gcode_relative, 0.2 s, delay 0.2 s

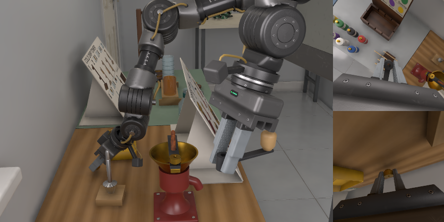R 656 -261 31, 54 -39 -74, 58 81 0, 25. L 478 297 317, 35 7 -94, 19 -98 0, 23. Base. Camera 683 793 618, -21 -90 -38, -97 24 -3

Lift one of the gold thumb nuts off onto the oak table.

T1 G91 G1 X-0.5 Y0.2 Z-1.5 A0.0 B0.0 C0.0 S0.0
T2 G91 G1 X0.0 Y0.0 Z0.0 A0.0 B0.0 C0.0 S0.0
